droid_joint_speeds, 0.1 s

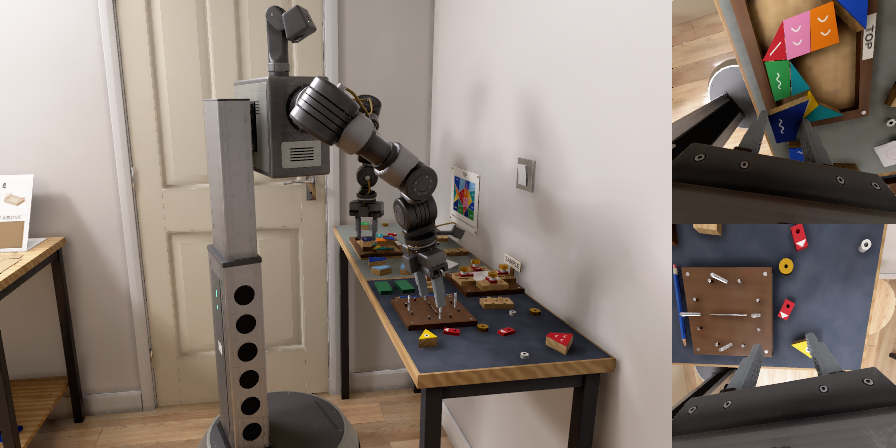R joints 83 117 -120 119 -41 -13 87, 182 -605 97, 23 -1 -97, -7 -100 0, 60. L joints 89 -8 -124 110 -57 -12 -109, 350 8 71, 0 0 -100, 72 -70 0, 43. Torso joints 840. Base. Camera -476 -1504 527, 41 88 -23, 90 -43 -1

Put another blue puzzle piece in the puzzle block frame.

[0.21, -0.09, -0.57, -0.36, 0.35, -0.02, 0.02, 0.45, 0.00, 0.00, 0.00, 0.00, 0.00, 0.00, 0.00, 0.66, 0.000, 0.000, 0.000, 0.00]
